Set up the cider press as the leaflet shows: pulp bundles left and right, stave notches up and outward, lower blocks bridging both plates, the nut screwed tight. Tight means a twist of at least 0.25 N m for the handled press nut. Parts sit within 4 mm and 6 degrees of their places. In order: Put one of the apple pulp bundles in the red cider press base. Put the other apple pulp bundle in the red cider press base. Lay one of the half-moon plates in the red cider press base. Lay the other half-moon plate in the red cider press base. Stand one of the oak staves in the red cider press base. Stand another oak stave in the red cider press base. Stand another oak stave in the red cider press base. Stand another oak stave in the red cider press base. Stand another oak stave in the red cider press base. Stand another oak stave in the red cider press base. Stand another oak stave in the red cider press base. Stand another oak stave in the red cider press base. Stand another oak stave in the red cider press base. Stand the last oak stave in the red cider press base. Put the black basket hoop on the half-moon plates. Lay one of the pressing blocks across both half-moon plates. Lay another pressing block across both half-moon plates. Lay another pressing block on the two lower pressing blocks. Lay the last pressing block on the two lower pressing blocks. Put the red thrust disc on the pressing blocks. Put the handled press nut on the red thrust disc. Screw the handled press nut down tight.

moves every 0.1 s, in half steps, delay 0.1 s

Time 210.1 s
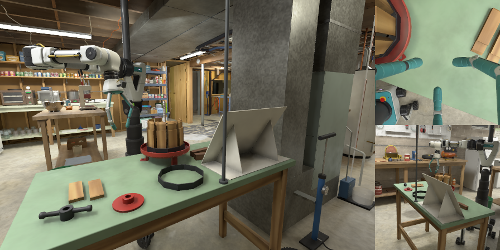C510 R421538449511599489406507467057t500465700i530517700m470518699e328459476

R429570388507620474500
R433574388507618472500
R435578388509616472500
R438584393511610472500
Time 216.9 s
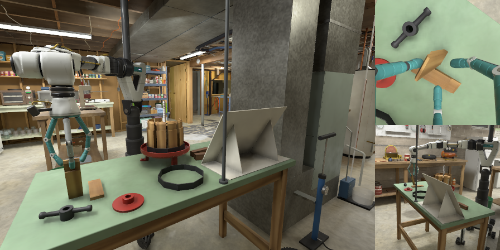C510 R406553391500600499446501584051t500466700i526515700m473516700e358461465

Rt500508498i494496498m506496498
R496488512502498500500t500517496i485491495m515492495
R498496506t500504500i501501500m500500501
Rt500502502i501501502m500500502
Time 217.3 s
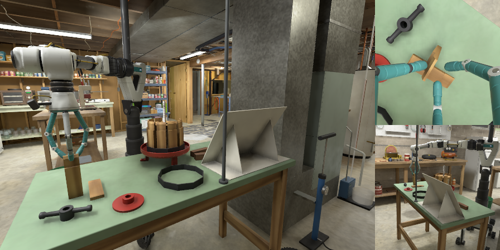C510 R404550394500600500445500584025t500477697i514508696m485509696e351460466

Rt500504502i499500503m502499503
Rt500511500i491495501m510494500
Rt500512500i490494500m510494500
R500496504t500510500i495497500m505497500
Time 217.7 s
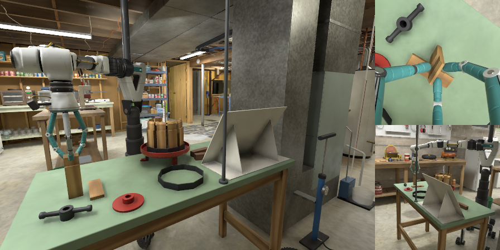C510 R404550394500600500445500583018t500483699i513508700m488507699e351460466

Rt500505500i496498500m503498500
Rt500504498i494496497m506496497
Rt500510495i485490493m515490493
Rt500518492i478486489m522486489
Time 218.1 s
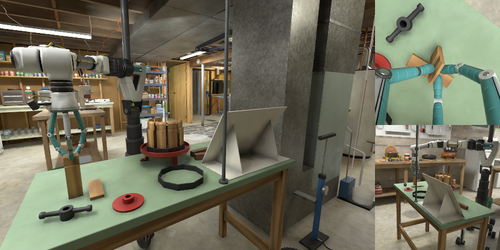C510 R404550394500600500445500583007t500487699i507505699m493505699e351460466

Rt500521492i481486490m520486490
R500488504
R500474504t500520492m518485490
R500460504t500519492i480486489m520486489
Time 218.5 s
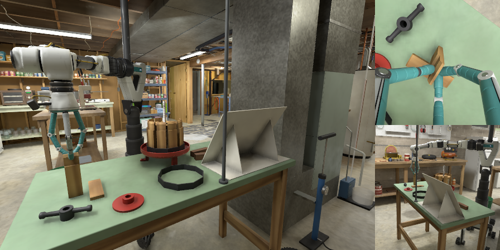C510 R404550394500600500445500583003t500489698i504504697m496504698e352460466

R498452506t500519493
R498458506
hold
R500486504
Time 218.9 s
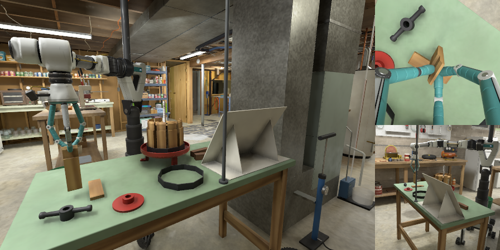C510 R404543394500600500445500583003t500489698i504505697m496504697e350459467

hold
hold
R504488520500490502500
R509480538498476502500
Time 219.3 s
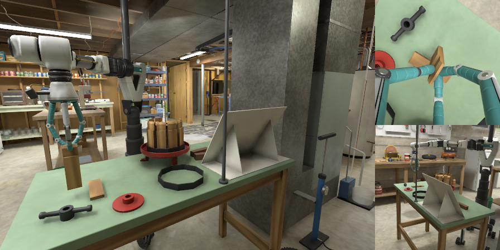C510 R404542394500600500445500583003t500489698i504505697m496504697e350459467

R518468572498452504500
R524460601498430504500
R531456627500412506500
R535458641500404506500
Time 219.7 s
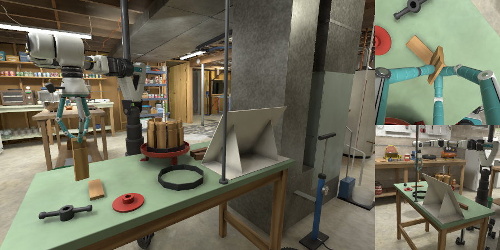C510 R407538405498600498424500565003t500489698i504505697m496504697e344458468

R539462649502400508500
R540468651504398508500
R542472651504396510500
R546474651506396510500
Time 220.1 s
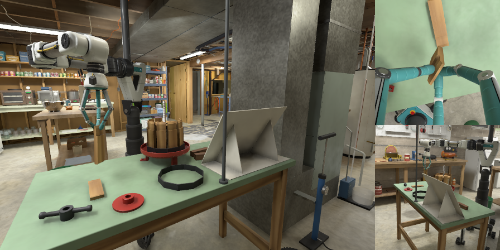C510 R413532429495600496401496513003t500489698i504504697m496504697e337458471

R551476649506398510500
R553478649506398510500
R557478647508398510500
R559480645508398512500e559488477
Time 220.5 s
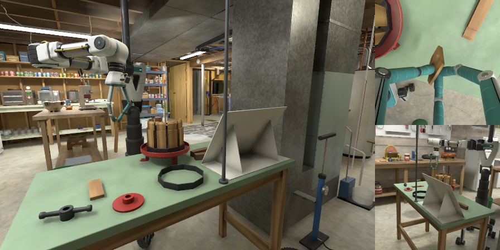C510 R421529453492600494411490455003t500489698i504504697m496504697e338458471

R567478642510398512500
R573480640510398512500
R579480636510404512500
R583480632508414510500
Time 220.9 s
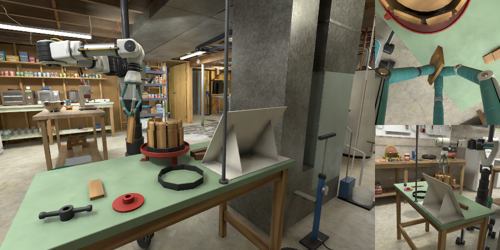C510 R432526476489599493453488413003t500489698i504504697m496504697e351456466

R593480624508434508500
R601480616506454506500
R612484603504474504500
R620486591
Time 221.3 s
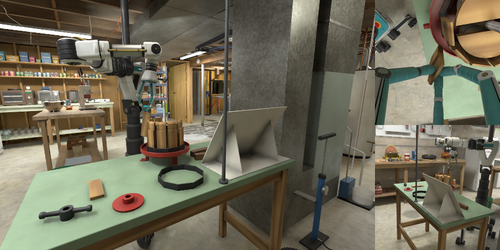C510 R448523496487599492489490401003t500489698i504504697m496504697e375455463

R626492571
R627496551
R608502521
R582508494e554458517
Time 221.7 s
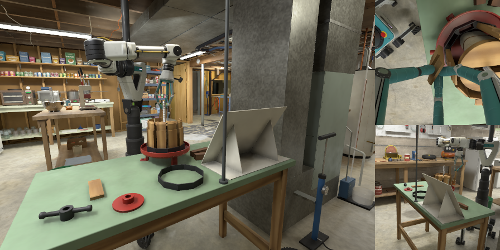C510 R469522508485599492492491401003t500489698i504504697m496504697e401455467

R547512469e512458506
R519512454
R503510456
R497506464
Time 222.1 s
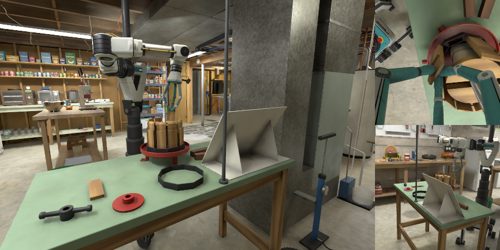C510 R477524503486599492492491401003t500489698i504504697m496504697e408450469

R496502482
hold
hold
hold
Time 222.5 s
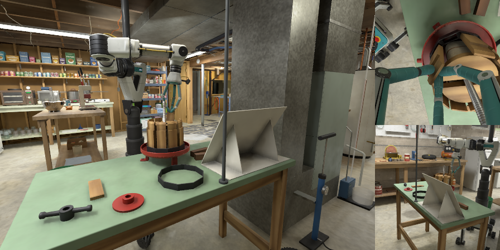C510 R477525499486599492492491401003t500489698i504504697m496504697e406450468

hold
hold
R498498502
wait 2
R498502502500498500500
R498506502500498502500
R498510502
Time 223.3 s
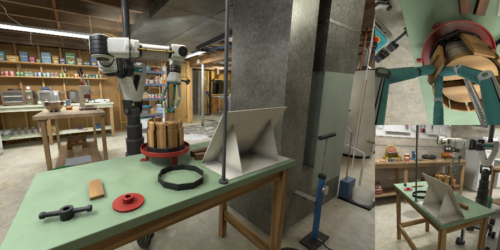C510 R476525499486599492492491401003t500489698i504504697m496504697e406450468

R498512502
R500508506
R500504510
R500504510
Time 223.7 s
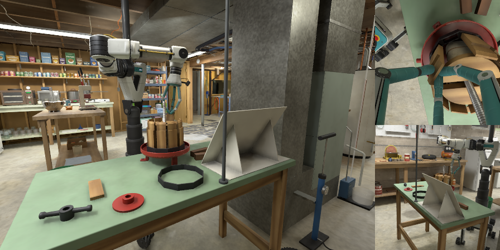C510 R476527499485599492493491401003t500489698i504504697m496504697e406451468

R500506506
R506506500502500500500
R510502492504500498500
R504502488508500494500
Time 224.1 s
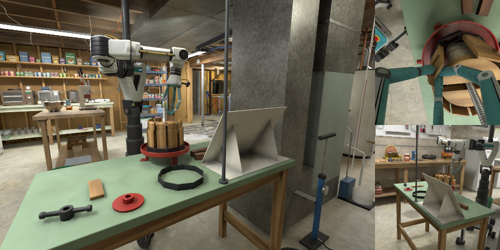C510 R476529499486599492493491401003t500489698i504504697m496504697e406452468

R492506486510500490500
R474510483512500484500
R466512483512500480500
R466514485510500482500
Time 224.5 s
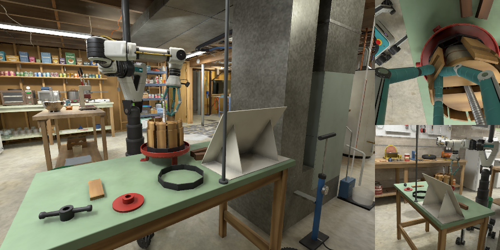C510 R476530497490599497492497400003t500489698i504504697m496504697e401453467

R472516491508500486500
R484510498
hold
hold
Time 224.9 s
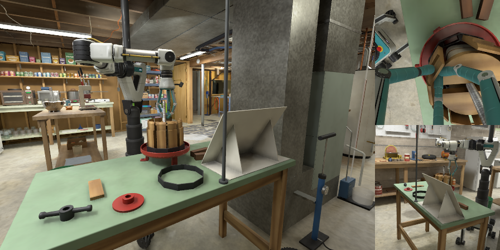C510 R472533495499600503492503400003t500489698i504504697m496504697e390456464

hold
R500502502
R500506502t500514495i485489493m515489493
Rt500505499i495496498m505496498
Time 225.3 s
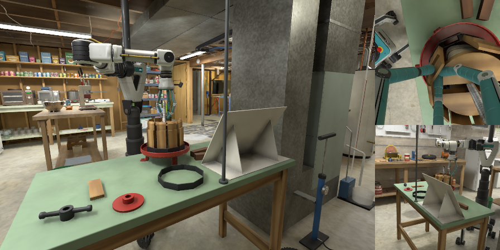C510 R472533495499600503492503400003t500489698i504504697m496504697e389456464

Rt500499500i501500500m499500500
Rt500499500i501501500m499501500
R498498504t500499500i501501500m499501500
Rt500499500i502501500m498501500
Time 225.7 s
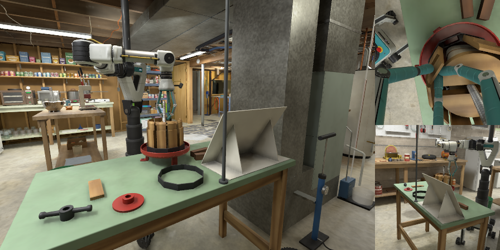C510 R472534495499600503492503400007t500486699i506506698m494506698e389457464

Rt500497499i502501499m498501499
hold
Rt500499500i505502501m495502501
Rt500500501i506502502m494502502
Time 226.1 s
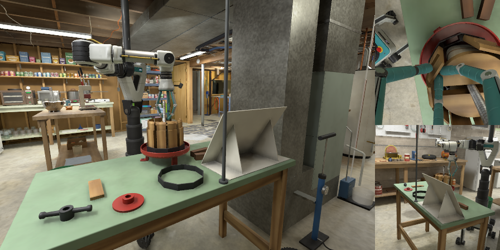C510 R472534495499600503492503400012t500484698i508507697m492507697e389457464

Rt500500501i506501502
Rm497501501
hold
R500488506t500499500m498500500
R500476510t500497500i503502500m496501500
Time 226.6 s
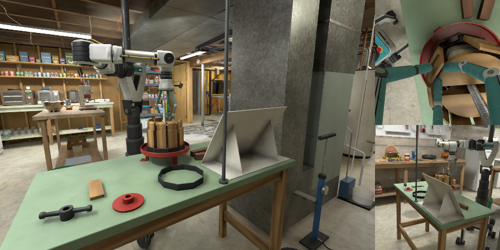C510 R472534495499600503492503400020t500483699i514508699m486509699e389457464

R494454520498506500500t500493500i507504500m493503500
R481438526496514500500t500497500i503502500m498501500
R455424521494532498500t500494500i505503500m495503500
R426422504494550496500t500490500i508505500m492505500
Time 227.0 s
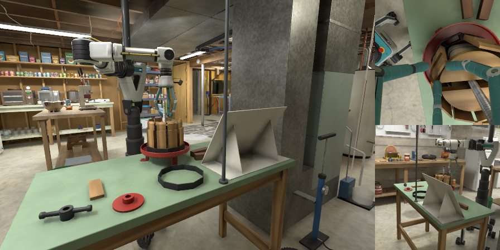C510 R471529497499600502490502401032t500478699i519511699m481511699e389455464

R399438474492568494500t500485500i513507500m487508500e382482497
R383462445492580494500e356496501
R382494419492586492500e346506512
R388520401492588492500
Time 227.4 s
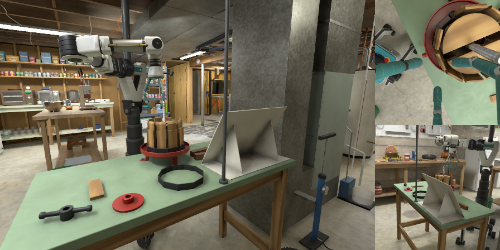C510 R457518494503600498457499410059t500463699i531518699m469518699e373451463

R401542390492588490500
R411554384492588488500
R419562380494590486500
R425566376494590484500
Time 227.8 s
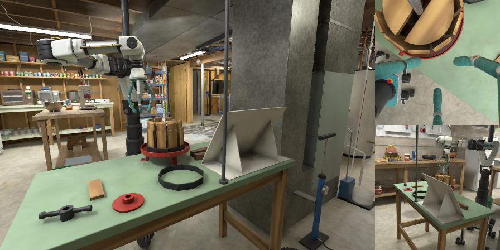C510 R440524476506599492418500442062t500462699i532518699m468519699e349455467

R431570374494588484500
R435572374494588482500
R441576375494586480500
R443578375497588478500
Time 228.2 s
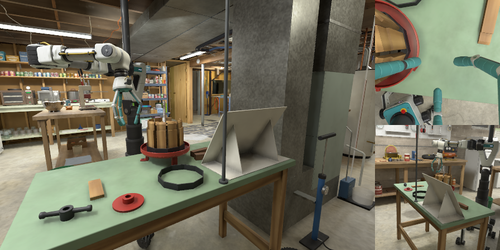C510 R429535454509599485401508490062t500462699i532518699m468519699e334458473

R445582375497586476500
R449586377499586474500
R455592381499586472500
R459598389499584472500
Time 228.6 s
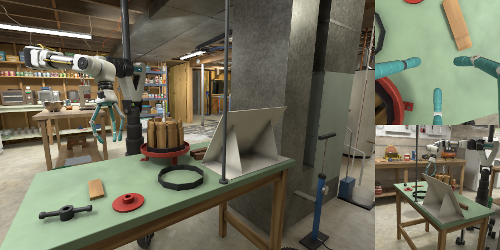C510 R420549432513597479410520539062t500462699i532518699m468519699e328459476

R464604401499578474500
R472604417499566476500
R479588442498548482500
R489564464498530488500
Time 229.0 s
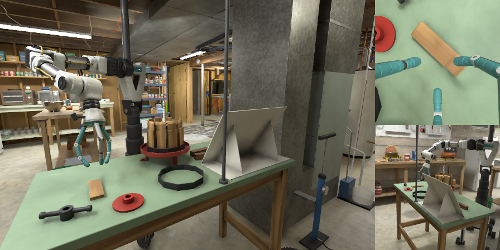C510 R414567414516595473440531574062t500462699i532518699m468519699e331460474

R494534484
hold
hold
hold
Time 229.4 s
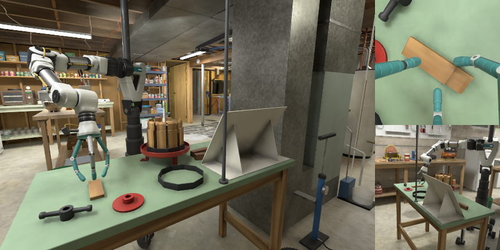C510 R413575409517594470452534581062t500462699i532518699m468519699e335461472

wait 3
R502496504
hold
hold
R500508504
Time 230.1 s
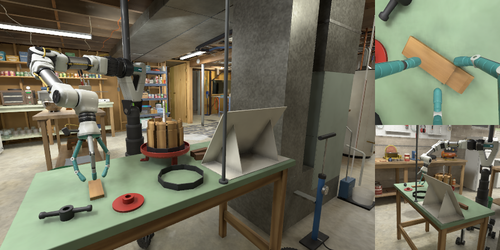C510 R413575409517594470452534581062t500462699i532518699m468519699e335462472

R500520506500500498500
R500532506
R500532506502500498500
R500522504
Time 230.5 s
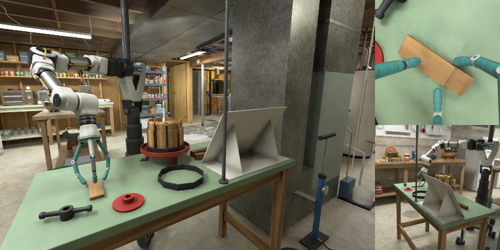C510 R413579409518594470453535581062t500462699i532518699m468519699e336462472

hold
hold
hold
R500498504t500505500i496498500m505497500
Rt500510500m508495500
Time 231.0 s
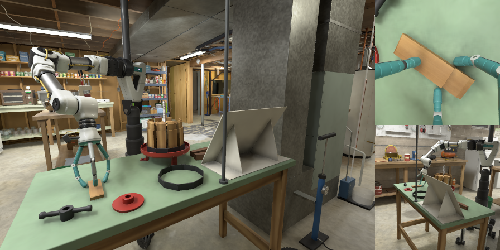C510 R413581409518594471453534581062t500462699i532518699m468519699e337463471

Rt500504500i496498500m504497500
Rt500504500i496498500m504497500
Rt500503500i496498500
Ri496498500
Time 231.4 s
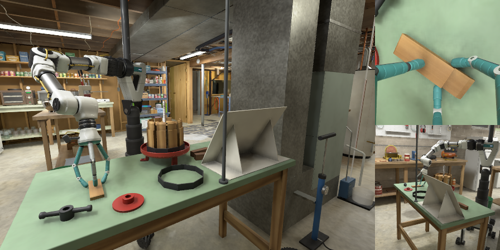C510 R413582409518594471453534581049t500469699i528516699m474515699e338463471

Ri495498499m505498499
Rt500502499i494497498m507497498
R498488508t500504499i492496498m510496498
R494474512t500504499m509496498
